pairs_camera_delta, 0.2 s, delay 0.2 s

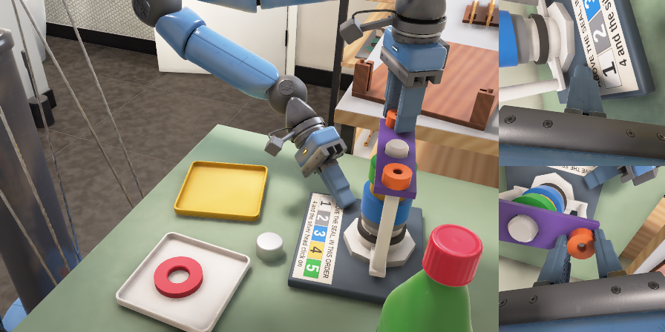R 223 -74 725, 1 82 58, -16 -57 81, 33. L 168 59 850, 43 86 -28, -27 42 87, 0. Base. Camera 1418, -1 -81 -58

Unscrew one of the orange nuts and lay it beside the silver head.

R: position x=+2 y=+3 z=+0 rotation rx=+0.0 ry=-41.9 rz=-30.0 grip=-33 | L: position x=+0 y=+10 z=+7 rotation rx=+1.2 ry=-0.5 rz=+0.6 | base forward=+0 left=+0 turn_left=+0.0
